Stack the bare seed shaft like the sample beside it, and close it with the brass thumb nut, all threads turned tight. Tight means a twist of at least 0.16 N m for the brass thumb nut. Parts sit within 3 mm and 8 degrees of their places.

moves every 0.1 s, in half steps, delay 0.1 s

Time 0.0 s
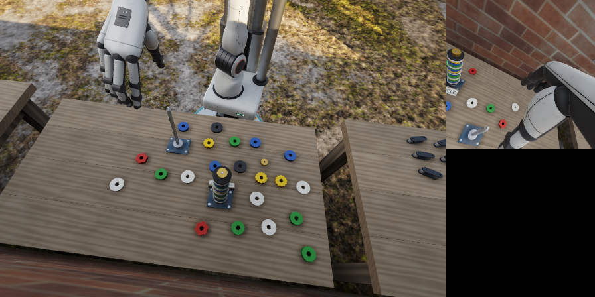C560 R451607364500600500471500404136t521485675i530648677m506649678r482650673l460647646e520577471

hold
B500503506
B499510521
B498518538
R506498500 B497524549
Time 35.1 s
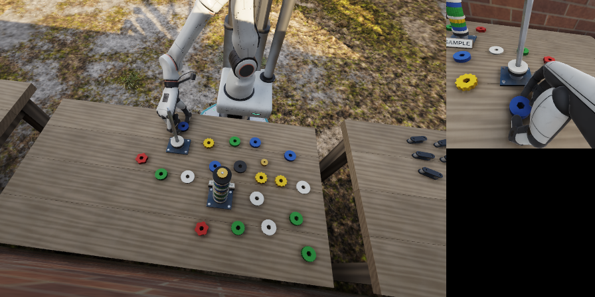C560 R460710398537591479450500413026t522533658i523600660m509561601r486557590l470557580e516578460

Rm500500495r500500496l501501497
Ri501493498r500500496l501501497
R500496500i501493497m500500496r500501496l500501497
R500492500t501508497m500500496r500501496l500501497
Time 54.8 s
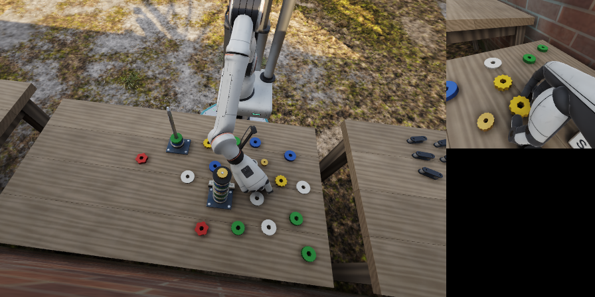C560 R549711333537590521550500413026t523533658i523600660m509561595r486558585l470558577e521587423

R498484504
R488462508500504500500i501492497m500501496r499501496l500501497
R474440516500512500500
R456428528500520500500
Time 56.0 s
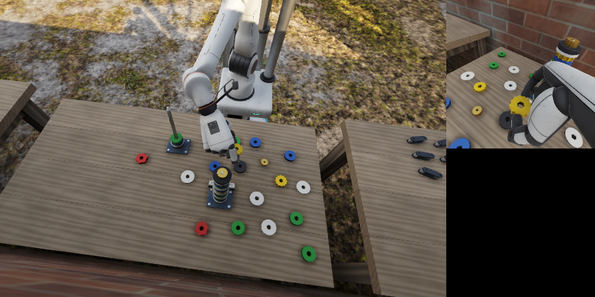C560 R515673350543590502509498400027t523533657i523600659m509564589r486560579l469559572e529576463

R420430527504506500500
R422428527
R426428529502502500500
R428428531
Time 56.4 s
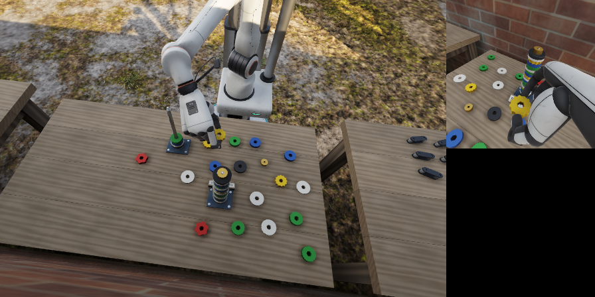C560 R498657356543590501505499400027t523533657i523600659m509564589r486560579l469559572e531576464

R426428531502500502500
R424434531502502500500
R418438531
R412448531502502500500
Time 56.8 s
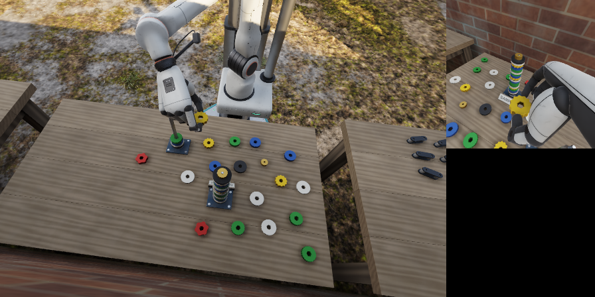C560 R479641364543590500503499400027t523533657i523600659m509564589r486560579l469559572e528576462

R406458531
R406472531502502500500
R414490527
R436510519502502500500
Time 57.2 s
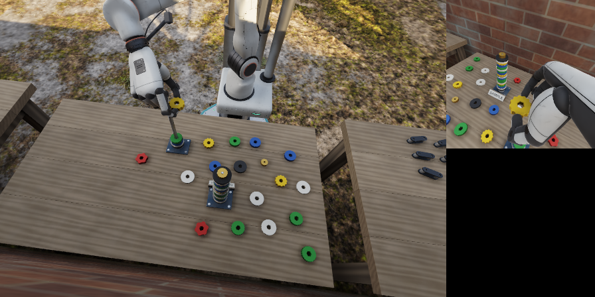C560 R460637371543590499501499400027t523533657i523600659m509564589r486560579l469559572e519577457

R460524510
R482518506
R496506502
hold
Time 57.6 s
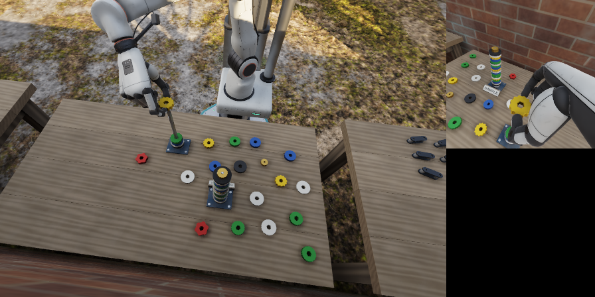C560 R457640372543590500500500400027t523533657i523600659m509564589r486560579l469559572e515578455

hold
R502510502500510500500
R502520504500520500500
R502524506500516500500
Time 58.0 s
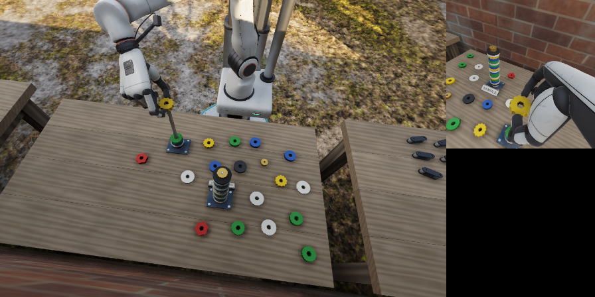C560 R457642372543590497493500400027t523533657i523600659m509564589r486560579l469559572e518578457

R502524504
R500526500
R500526500
R502526500
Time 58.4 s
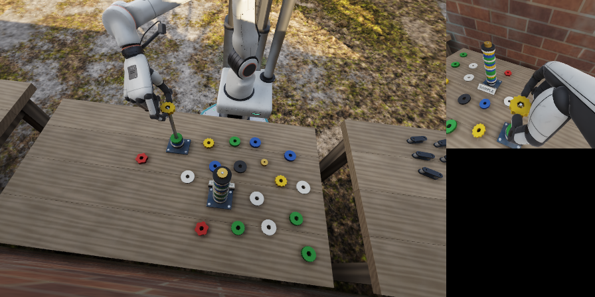C560 R457648372543590496490500400027t523533657i523600659m509564589r486560579l469559572e518577457

R502524500
R500514500
hold
hold
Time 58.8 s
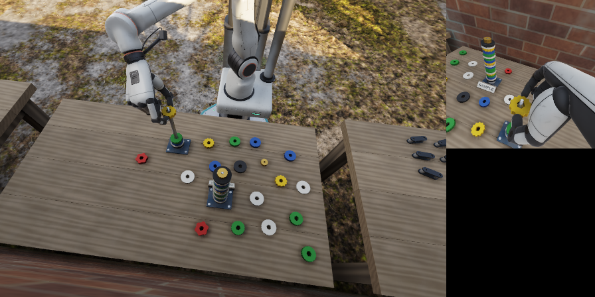C560 R457651372543590496490500400028t523533657i523600659m509564589r486560579l469559572e518577457

hold
R502538500
R500576500
R500592500500500500500
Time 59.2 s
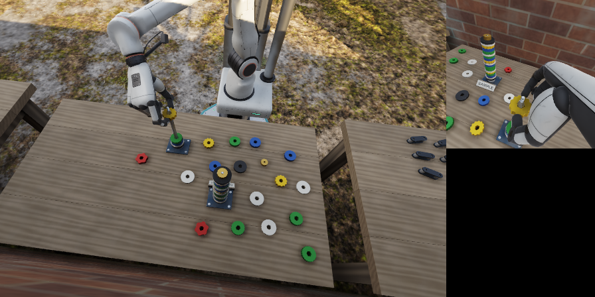C560 R457660372543590496490500400028t523533657i523600659m509564589r486560579l469559572e516578456

R500588502
R502590502
R502586500
R500586500
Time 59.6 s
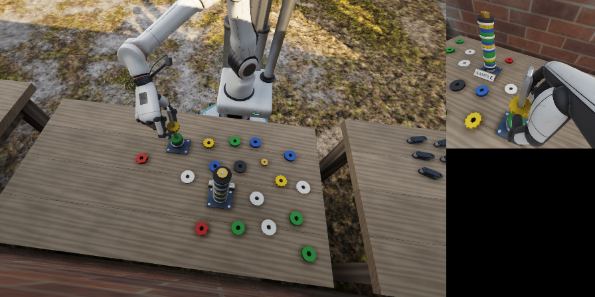C560 R457682372543590496491500400028t523533657i523600659m509564589r486560579l469559572e510579453

R500582502
R500556502
R502528500
R502510502
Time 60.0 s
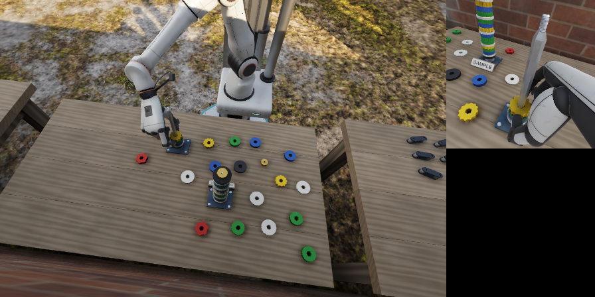C560 R457692372543590496491500400028t523533657i523600659m509564589r486560579l469559572e505581450

hold
hold
R500500500t500506499i501495499
R496494502t500502500i500498500
R478476506500506500500t500500501i500500501
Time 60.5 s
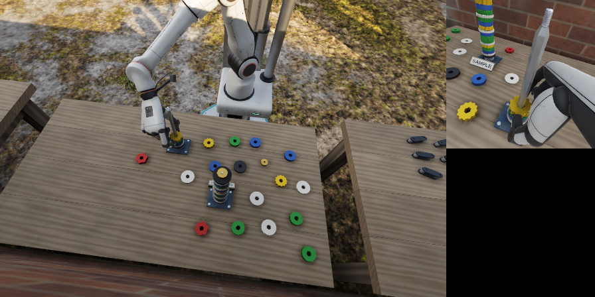C560 R457692372542591496490500400028t523533657i523600659m509564589r486560579l469559572e505581450

R460452510500512500500t498499502i499501503
R462420512500520500500t499498503i499501503
R478404514500528500500t497497504i499503502m500498507r500497504l500499502
R494392512500532500500t500497502m500499508r500497509l501497507
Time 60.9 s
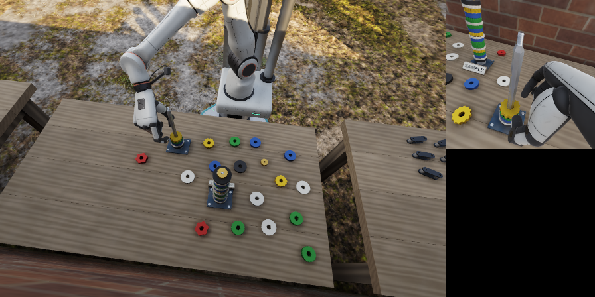C560 R449677374541590489476499403030t522531660i522602662m509564590r486560580l469559573e512579455

R504390510502534500500t500498501i500502500m500499508r500498507l501498505
R512394506502534500500m500500509l501498508
R522396500500534500500t500499500i500501500m500499508r500500503
R534400492500536500500m500499507l501499506
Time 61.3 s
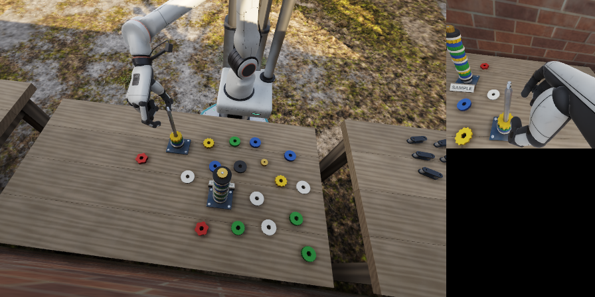C560 R450656375538590480453500411033t522529661i522604662m509562600r486558587l469556580e531576464

R544404482500536500500r500500503l501500503
R554424468500530500500r500500503
R566446453500526500500r500500503
R576476443500520500500r500500503
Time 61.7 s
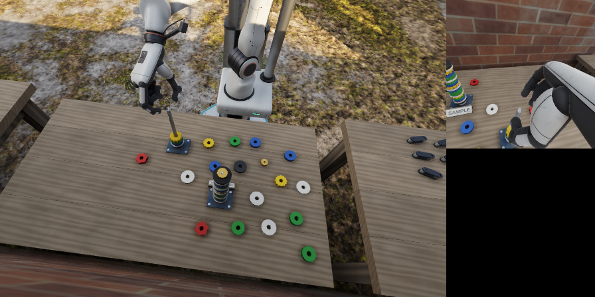C560 R462637367530591471431500428033t522528661i522604662m509562605r486557592l470556584e546579475

R579500437500514498500
R579518433500508498500
R577532437498506498500
R577542441498506498500
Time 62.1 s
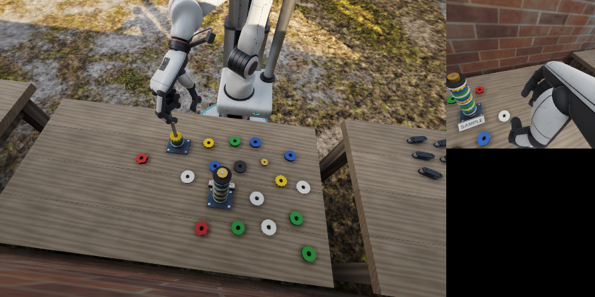C560 R478639355528591469426500433033t522528661i522604662m509562605r486557594l470556585e544580483

R578548445498506500500
R580552451498506500500
R580556459498508498500
R576556467498512498500
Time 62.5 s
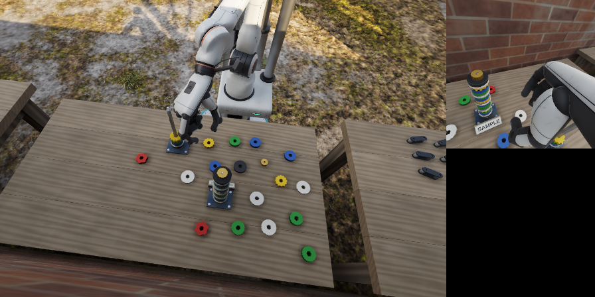C560 R495649343526591467423499437033t522528661i522604662m509562605r486557594l470556585e537579484

R576558473500514498500
R570552479500514498500
R568554481500516498500
R564554479500520498500
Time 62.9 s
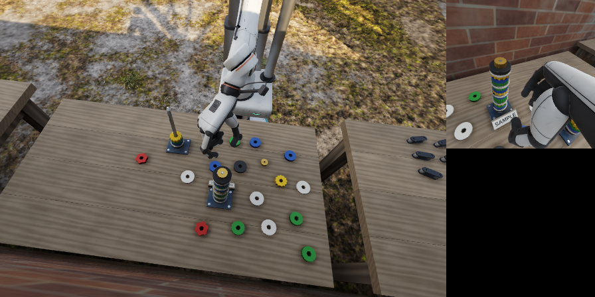C560 R511661337523591465416500445033t522528661i522604662m509562605r486557594l470556585e531578480

R566560475498522498500
R568564469498526498500
R568570463500528498500
R564572453500528500500
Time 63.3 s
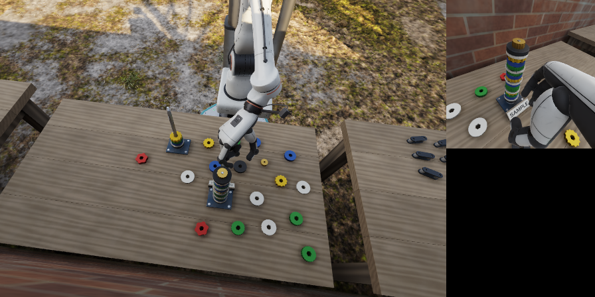C560 R526675330516590461408500461033t522528661i522604662m509562605r486557594l470556585e530576463

R558574447500530500500
R554574444500530498500
R546574444500526498500
R536572448500522498500
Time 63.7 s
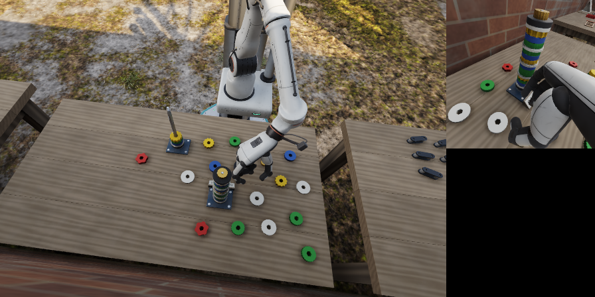C560 R538692318507591458401500484033t522528661i522604662m509562605r486557594l470556585e540582435

R526566460498516498500
R514550478498510500500
R504524492
R500504498
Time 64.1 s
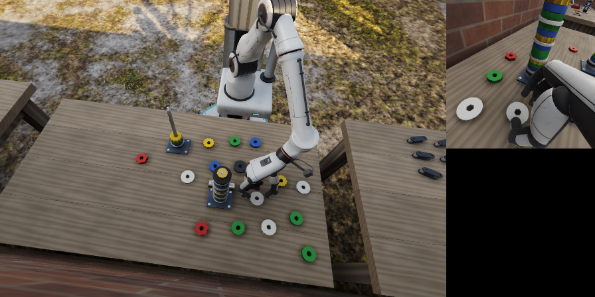C560 R543705311501591458400499495033t522528661i522604662m509562605r486557594l470556585e546588422

hold
hold
hold
hold
R498496504
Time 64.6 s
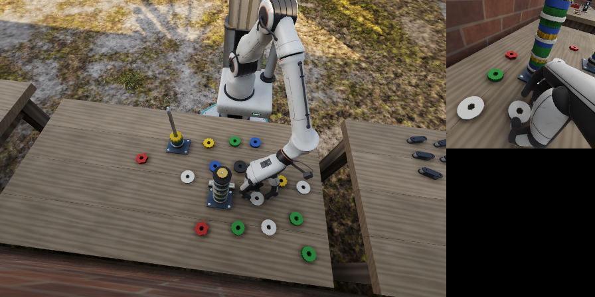C560 R543705310502591458400500495033t522528661i522604662m509562605r486557594l470556585e545588422

hold
hold
R498500502
R498512504
R498522504
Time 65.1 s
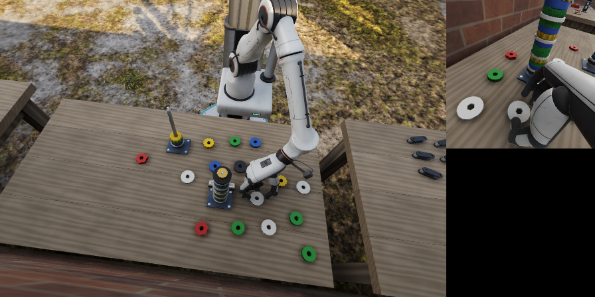C560 R543706311502590457400500495033t522528661i522604662m509562605r486557594l470556585e545588422

R498522502
R498514502
hold
hold
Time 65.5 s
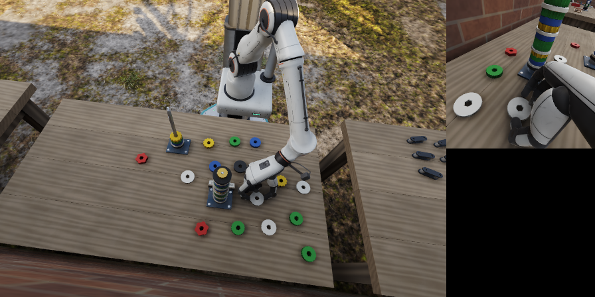C560 R543710311502591458400500495033t522528661i522604662m509562605r486557594l470556585e546589421

hold
Rt501505494i501496494
hold
Ri501496495
Rt500500501i500501500
Rt499501503i500497500m500500499r500500499l500500499
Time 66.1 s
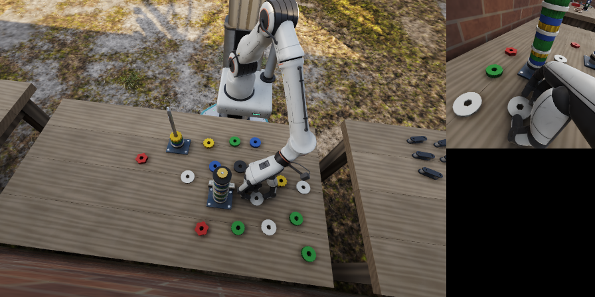C560 R543710311502591458400500495028t523532656i523602657m509562605r486557594l470556585e546589421

Rt500505502i501493499m500500496r500500496l500500496
Rt501509498i502490496m500499495l501500496
Rm500500495r500500496l501501496
Rm500500495r500500496l501501496
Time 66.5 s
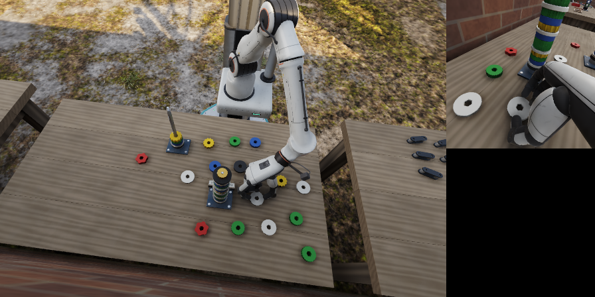C560 R543710311502591458400500495028t523531659i524600657m509561600r486557589l470556580e546589421

Ri501492497m500500495r500500496
Rm500500496r500501496l501501497
R500496502m500500496r500501496l500501497
R500494502m500500496r500501496l500501497
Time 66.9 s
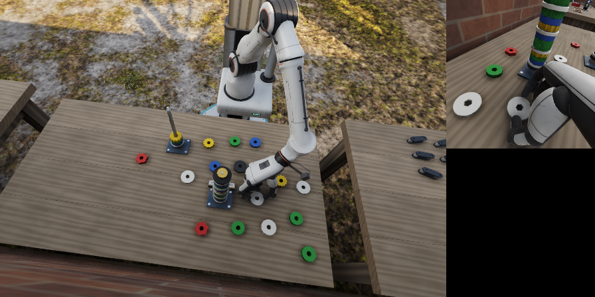C560 R543710311502591458400500495028t523531659i524600657m509561595r486558585l470557576e546589421

R498490502m500500496r499501496l500501497
R496474504500496500500
R492446510500490500500t500511496m500502498r499502498l500501498
R486422522500482498500
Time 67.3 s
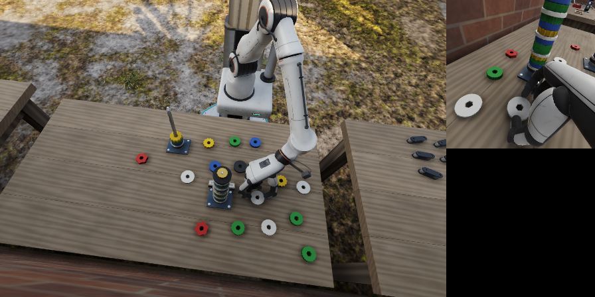C560 R543704312503591458400499491029t523531658i524600657m509562591r486559581l469559573e544586425

R478408534500472498500
R470404542500466500500t500510497m500501499r500502499
R466406546500464500500
R462410550500466500500
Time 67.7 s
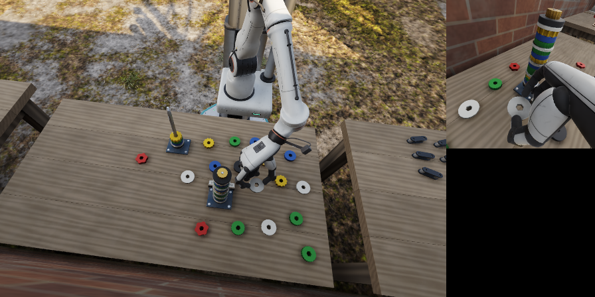C560 R538684320514590460406500467030t523531658i523601657m509564589r486561580l469559572e534578449

R456414552500468500500
R450420552500472500500
R442422553500476500500
R434426551502482500500
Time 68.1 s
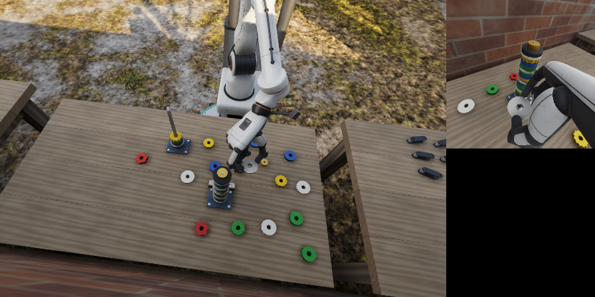C560 R528666332523590463415500447030t523531658i523601657m509564589r486561580l469559572e529577475

R426432547502488500500
R422436541500490500500
R420436535500490502500
R416436533502490502500
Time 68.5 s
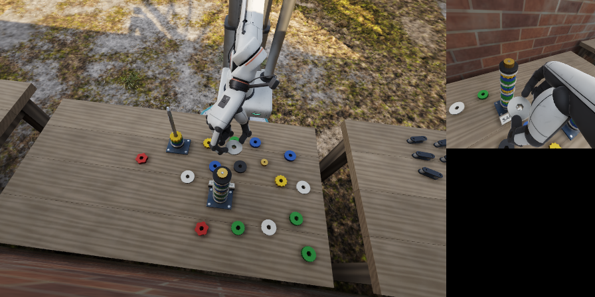C560 R509649342526590466421500439030t523531658i523601657m509564589r486561580l469559572e534580488

R416440531502490502500
R412442531500490502500
R412448531500488502500
R410452535502484502500
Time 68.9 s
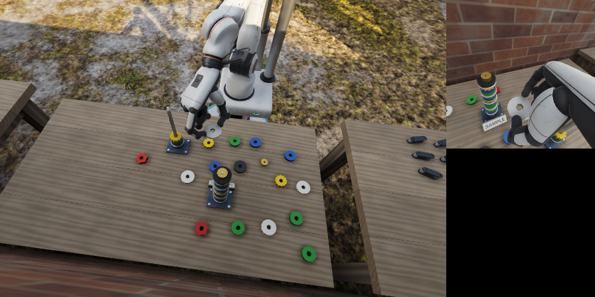C560 R489637349529590468426500432030t523531658i523601657m509564589r486561580l469559572e542580487

R410460539502482502500
R410470545500480502500
R412484551500476500500
R414496555500472500500
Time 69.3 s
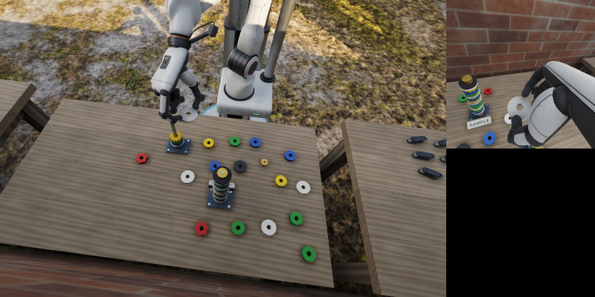C560 R472631359533590473436500423030t523531658i523601657m509564589r486561580l469559572e543578476

R419512559500470502500
R430528557502470502500
R454542542502478500500
R474542526502486500500
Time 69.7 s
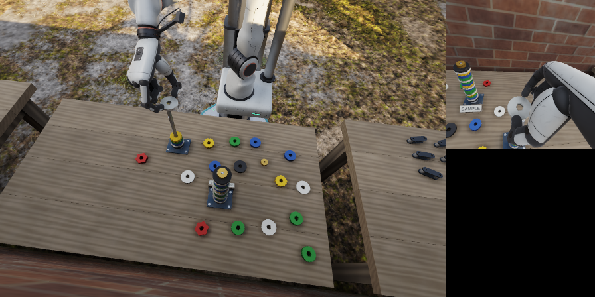C560 R458636371538590479453499412030t523531658i523601657m509564589r486561580l469559572e535577466

R490524510i501492498
hold
hold
hold
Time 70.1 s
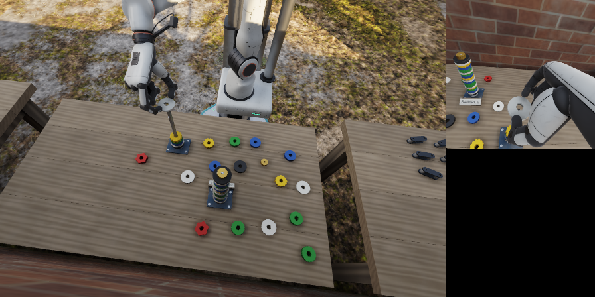C560 R456639372538590481456500410029t523531658i523601657m509564589r486561580l469559572e533576465

hold
R502500500
R504500500
hold
R502500500
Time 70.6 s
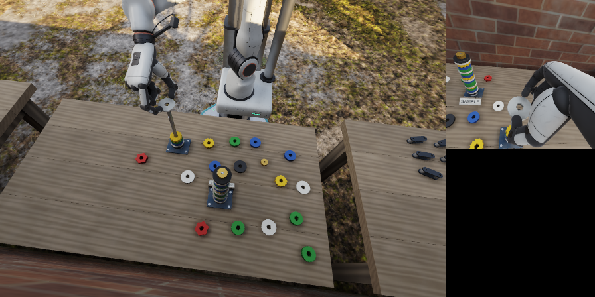C560 R457640372538590481456500410029t523531658i523601657m509564589r486561580l469559572e534576465

hold
hold
R498506500
R498512502500502500500
R498520502i501492498
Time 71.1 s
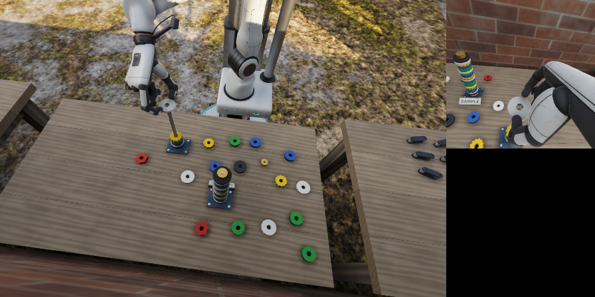C560 R457642372538590481455500411029t523532658i523601657m509564589r486561580l469559572e533576465

R500524500
R500528500t501510496
R500534500
R500554500
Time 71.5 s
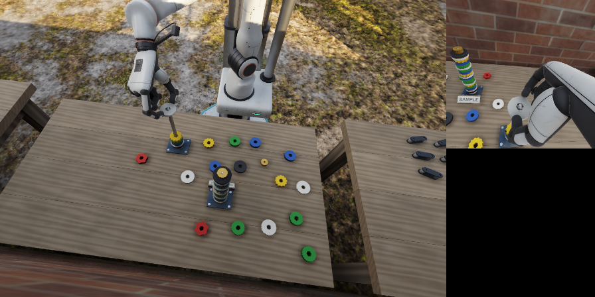C560 R456649372538590481455500411030t523531657i523601658m509564589r486561580l469559572e533576465

R500576502
R500586500
R500584500
R500584500
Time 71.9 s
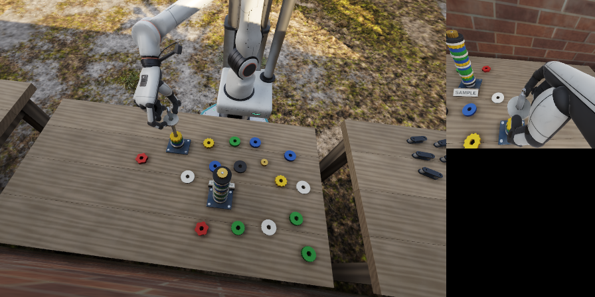C560 R456665372539590481455500411029t523531657i523601658m509564589r486561580l469559572e529576463

R500586500
R500584500
R500582500500502502500
R500554500
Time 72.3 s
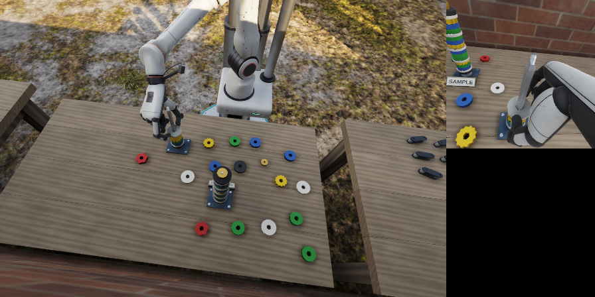C560 R457686372539590481455500411029t523531657i523601658m509564589r486561580l469559572e521577459

R502528500
hold
R500500500
hold
hold
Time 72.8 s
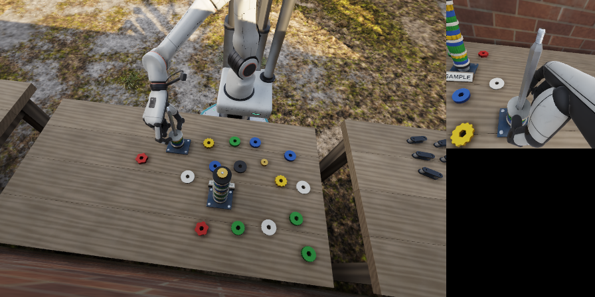C560 R457688372538591481455500411030t524531657i523601658m509564589r486561580l469559572e520577458

Rt500505499i500496499
R496498504t499500500i500499500
R480492520500498500500t500499502i500501502
R466484540t497499503i499502504
R479482558500496498500t498497505i499502504
R501482572500492500500t498498503i499502503m500498507r500497504l501498505
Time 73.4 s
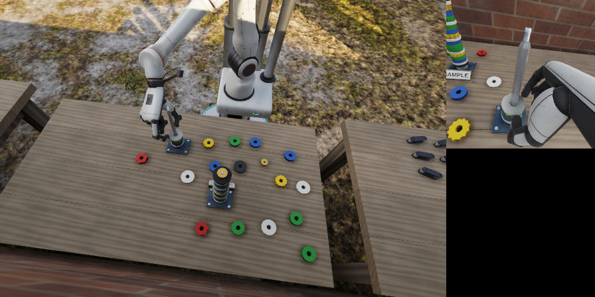C560 R452686378538591481455500410031t522530659i523602661m509564589r486561580l469559572e520577459

R529486578500488500500t501499501m500499508r500496506l500498504
R553490572502484500500i500501500m500500508r500497509l501497508
R576500555502476498500m500500509r500499505
R588506529502470498500r500500503l501500505
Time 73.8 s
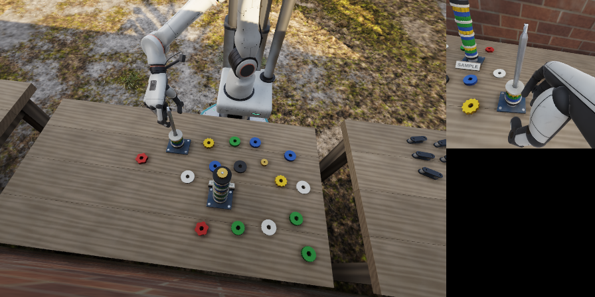C560 R462683395539591485466499406033t522529661i522604662m509563599r486557588l469556580e529576463

R596512505502466498500m500499506r500500503l501500502
R600514485502464498500l500500503
R600518471502464498500r500500503
R596518463502466498500r500500503l500500502
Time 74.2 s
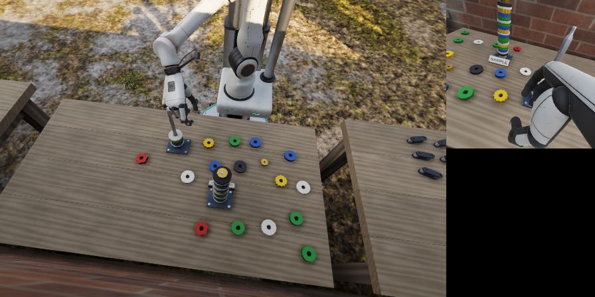C560 R480686395541591495488500401033t522529661i522604662m509562605r486557591l469556583e535577466

R594520459500468496500
R596524459500468496500
R594528463498470498500
R592530465498472498500
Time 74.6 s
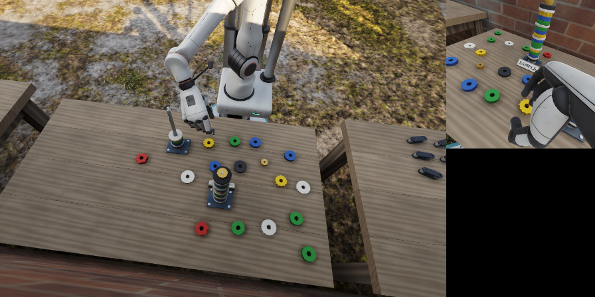C560 R501691387541591507513501401033t522529661i522604662m509562605r486557593l469556584e533576466

R592536467498472498500
R584540471498476498500
R562544479496484498500
R538542490496490498500
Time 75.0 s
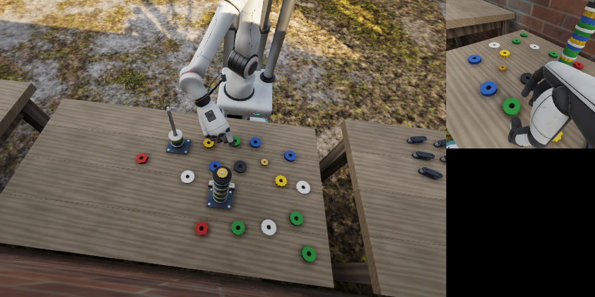C560 R519700380539591515533502406033t522529661i522604662m509562605r486557593l469556584e528576461

R518526496
R506508498498500498500
hold
hold
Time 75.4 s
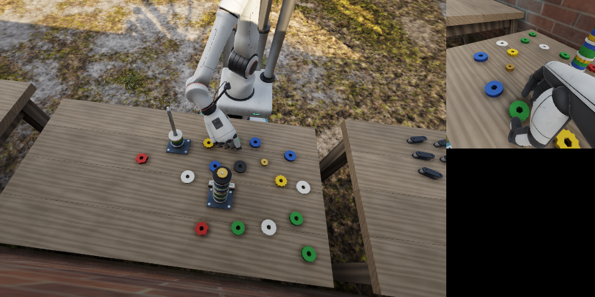C560 R522704379540590516536500407033t522529661i522604662m509562605r486557593l469556584e526577458

R500516500
R500530500
R500528500
R500516500
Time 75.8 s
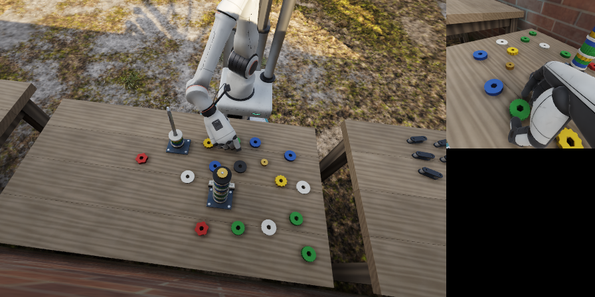C560 R522709379540590516536500407033t522529661i522604662m509562605r486557593l469556584e523577454

R500506500
Rt499499500
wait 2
Rt500503496i500499499
Rt499503499i500497499m500500499r500500499l501500499
Rt500507499i501493498m500500496r500500496l501501496
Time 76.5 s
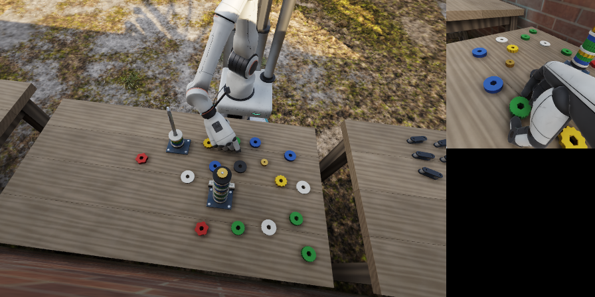C560 R522710379540590515536500407030t523531658i522603662m509562605r486557593l470556584e522577454

Rt500509499i501490497m500499495
Rm500500495r500500496l501501496
Rm500500495r500500496l501501497
Rm500500496r500500496l501501497
